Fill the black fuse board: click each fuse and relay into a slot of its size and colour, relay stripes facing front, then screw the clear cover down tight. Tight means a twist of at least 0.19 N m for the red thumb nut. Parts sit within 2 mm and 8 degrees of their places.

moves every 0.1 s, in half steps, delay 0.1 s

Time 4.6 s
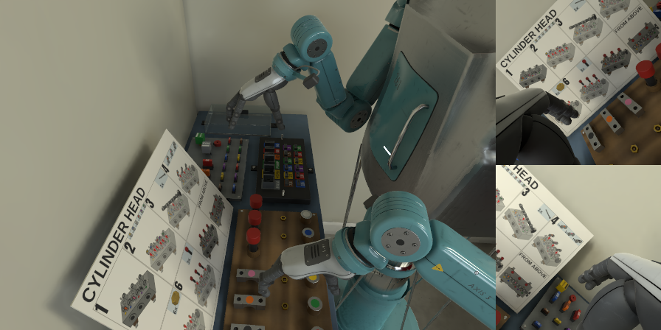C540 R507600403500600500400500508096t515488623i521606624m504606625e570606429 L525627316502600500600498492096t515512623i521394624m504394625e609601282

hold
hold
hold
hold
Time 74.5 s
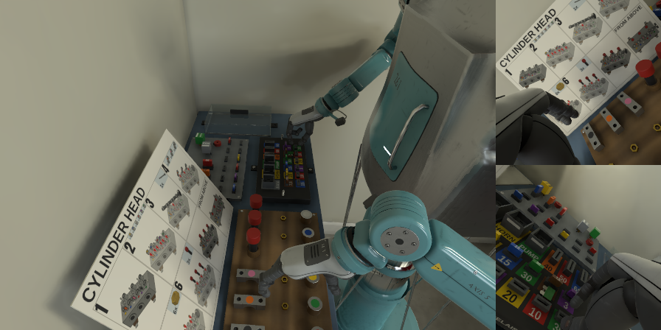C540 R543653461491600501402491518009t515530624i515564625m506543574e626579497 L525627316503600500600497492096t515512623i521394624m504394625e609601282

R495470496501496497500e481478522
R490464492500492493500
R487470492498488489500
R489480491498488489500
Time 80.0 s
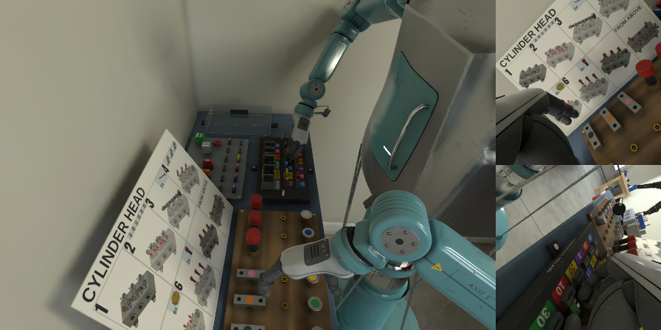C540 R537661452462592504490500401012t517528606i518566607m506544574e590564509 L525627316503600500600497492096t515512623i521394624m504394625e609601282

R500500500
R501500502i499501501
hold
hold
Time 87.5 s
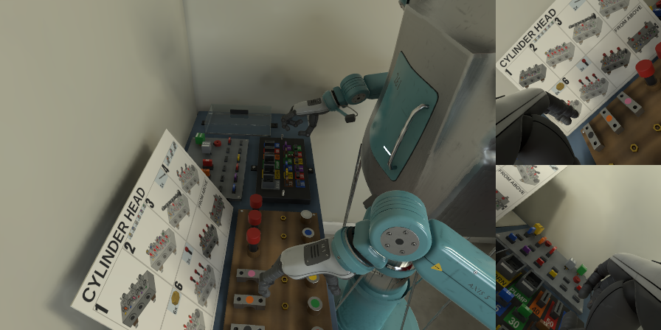C540 R539640453467594502406467507013t527531609i516576613m506543581e648592464 L525627316503600500600497492096t515512623i521394624m504394625e609601282

Rt516558466i508543486m499600506
Rt491546472i508524484
Rt490526480i505507494m501525484
Rt492508495i500496504m500505496
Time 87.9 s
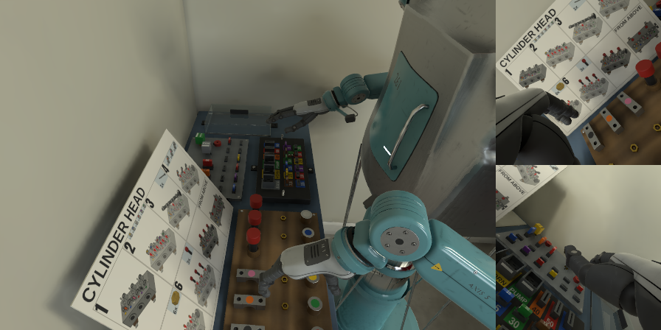C540 R539640453467594502406467507028t563599576i525639601m504646609e648592464 L525627316503600500600497492096t515512623i521394624m504394625e609601282

Rt497489508i492468523m499474515
Rt490473515i491435528m500420511
Rt480459512i494419517m502401474
Rt468453499i498442505m503427452
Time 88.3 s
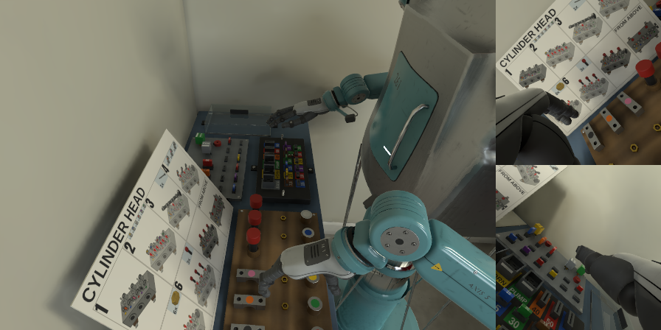C540 R539640453467594502406467507000t553587586i517597626m503595625e648592464 L525627316503600500600497492096t515512623i521394624m504394625e609601282

Rt474466496i500470497m502471457
Rt484480495i501487497
Rt493495496m500499495
Rt496496497i501494498
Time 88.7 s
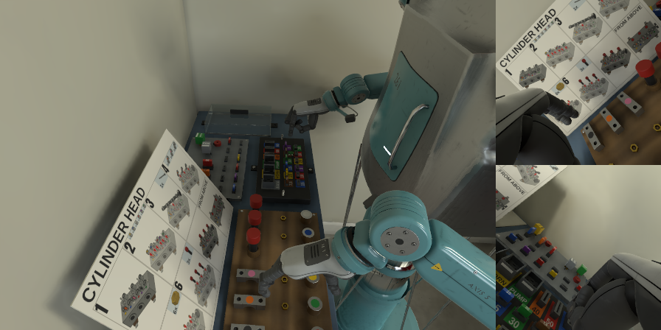C540 R539640453467594502406467507000t524547583i517551626m506544576e648592464 L525627316503600500600497492096t515512623i521394624m504394625e609601282

R499506498t498498498i500498499
R499516498i500499500
R500532500i500499500
R501546502i500499500
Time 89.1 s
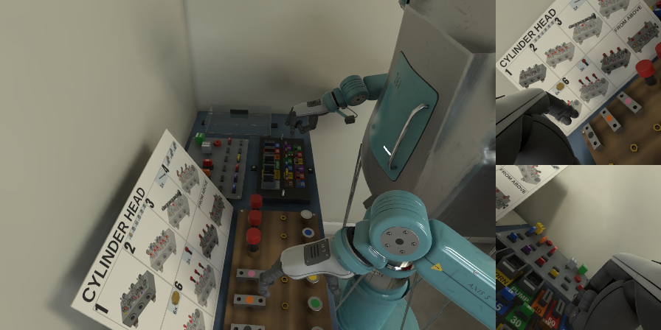C540 R539642453467594502406467507000t521545580i517548625m506544574e648592463 L525627316503600500600497492096t515512623i521394624m504394625e609601282

R501552502i500499500
R500550500
R500538500i500501500
R500524500
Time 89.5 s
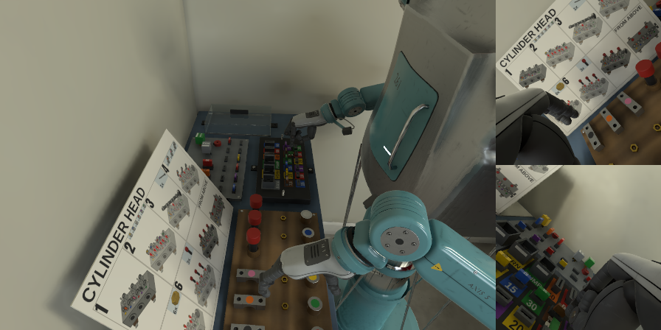C540 R539652453467594502406467507000t521545580i517547624m506544574e646595459 L525627316503600500600497492096t515512623i521394624m504394625e609601282

R500512500
hold
Ri499502501
hold
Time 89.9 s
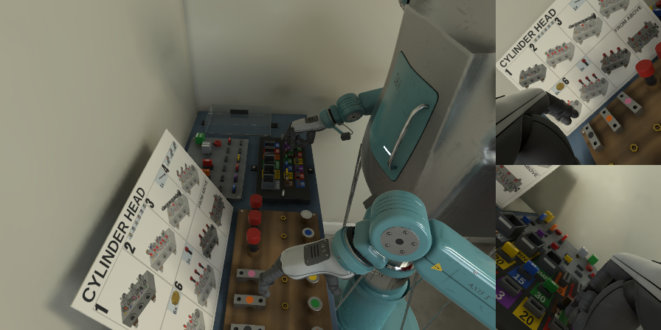C540 R539655453467594502406467507000t521544580i518546624m506544574e646595459 L525627316503600500600497492096t515512623i521394624m504394625e609601282

hold
hold
R500502500
R500504500
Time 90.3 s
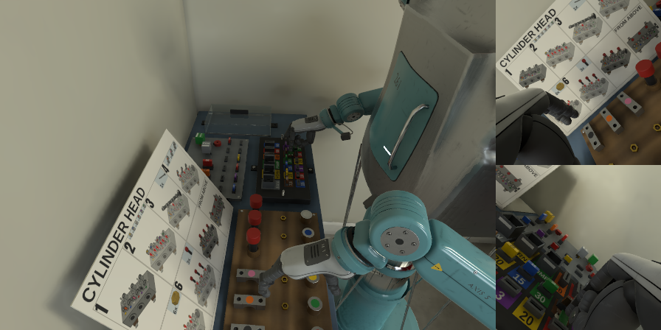C540 R539655453467594502406467507000t521544580i517548625m506544574e646595459 L525627316503600500600497492096t515512623i521394624m504394625e609601282

R500506500
hold
R498504501
R498504501
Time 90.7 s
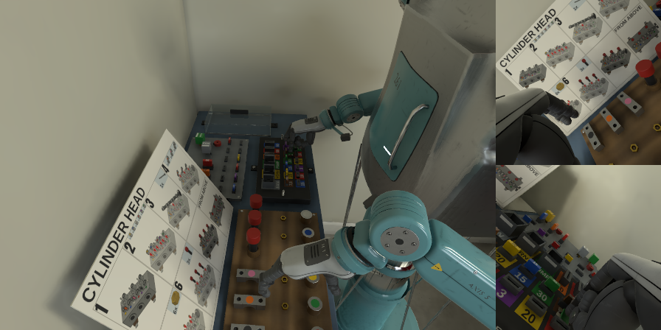C540 R539656453467594502406467507000t521544580i517548625m506544574e646596459 L525627316503600500600497492096t515512623i521394624m504394625e609601282

R500504500
R500504500
R500504500
R500506500
R500500500
hold
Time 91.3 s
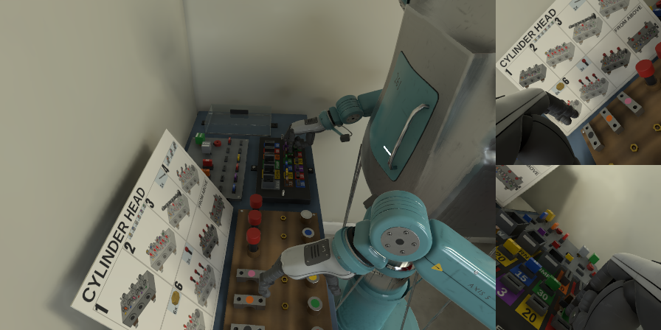C540 R539656453467594502406467507000t521544580i517548625m506544574e646596459 L525627316503600500600497492096t515512623i521394624m504394625e609601282

Ri500499500
hold
hold
hold
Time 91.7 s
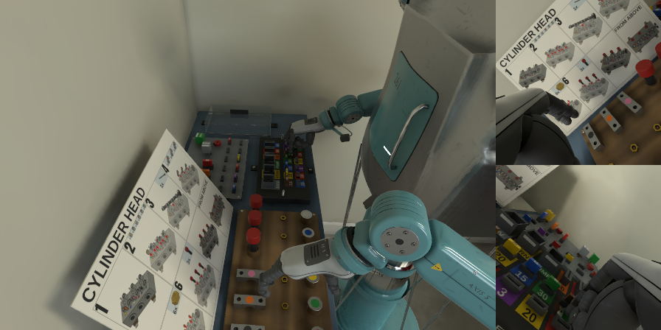C540 R539656453467594502406467507000t521544580i517547624m506544574e645596459 L525627316503600500600497492096t515512623i521394624m504394625e609601282

Ri500501500
R500502500
R500504500i500502501
R501504502
R502502506
R502504511i499503501
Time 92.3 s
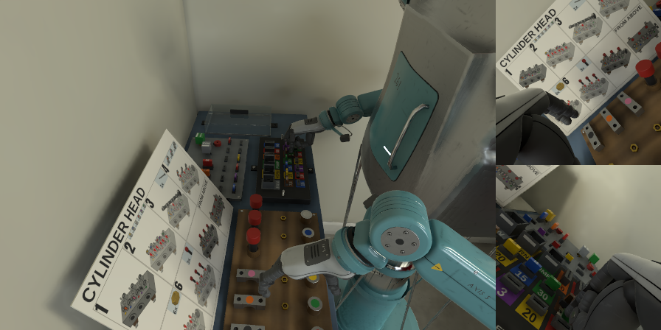C540 R539656453467594502406467507000t521544580i518546624m506544574e645596459 L525627316503600500600497492096t515512623i521394624m504394625e609601282

R503504515
R503504515
R503504515
R503502515
